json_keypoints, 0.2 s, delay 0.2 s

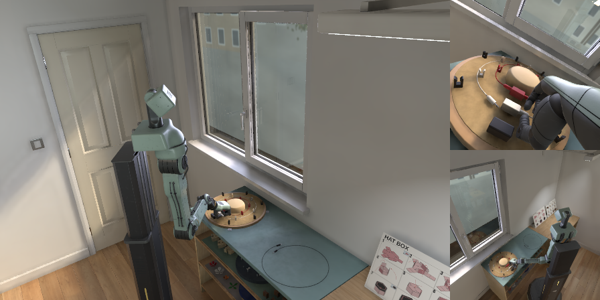R 245 492 28, 1 19 -98, 82 56 12, 3, tips 22 40 129, 24 73 131, 8 52 89, -13 49 80. Base. Camera 434 -1442 1381, -7 91 -41, 100 5 -6
{"arm": {"points": [243.1, 469.2, 146.0, 235.1, 485.8, 26.8, 254.3, 499.0, 29.7], "thumb": [22.0, 39.9, 128.7], "index": [23.8, 72.6, 130.9], "middle": [8.1, 52.3, 88.9], "ring": [-13.3, 48.7, 79.6]}, "base": [0.0, 0.0, 0.000]}

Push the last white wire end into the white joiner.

{"arm": {"points": [243.2, 469.6, 164.0, 233.5, 485.0, 44.5, 256.1, 500.5, 47.9], "thumb": [22.0, 36.9, 128.7], "index": [23.8, 75.6, 131.0], "middle": [8.1, 52.5, 89.4], "ring": [-13.3, 48.7, 79.8]}}
